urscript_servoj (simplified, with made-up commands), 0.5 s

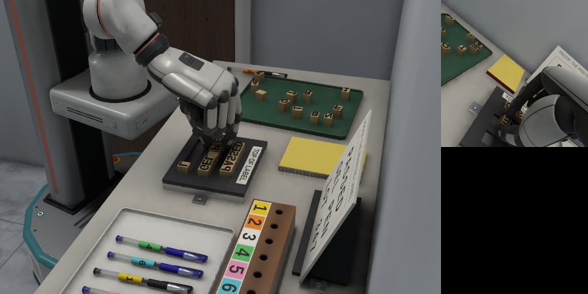R joints 44 9 106 34 61 -105, 556 -274 49, 12 2 -99, 95 29 12, 2, tips 30 47 178, 30 84 179, 7 57 90, -14 54 83, -30 54 78. Torso joints 295. Camera 1029 -981 598, -46 70 -55, 84 54 -2
servoj([0.7764, 0.1535, 1.8500, 0.5873, 1.0615, -1.8389])
rq_move(250)
set_thumb([0.030, 0.047, 0.178])
set_index([0.030, 0.084, 0.179])
set_middle([0.007, 0.057, 0.090])
set_ring([-0.014, 0.054, 0.083])
set_little([-0.030, 0.054, 0.078])
set_torso([0.295])

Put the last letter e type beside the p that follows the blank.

servoj([0.7758, 0.1536, 1.8493, 0.5854, 1.0619, -1.8369])
rq_move(227)
set_thumb([0.031, 0.038, 0.177])
set_index([0.030, 0.088, 0.177])
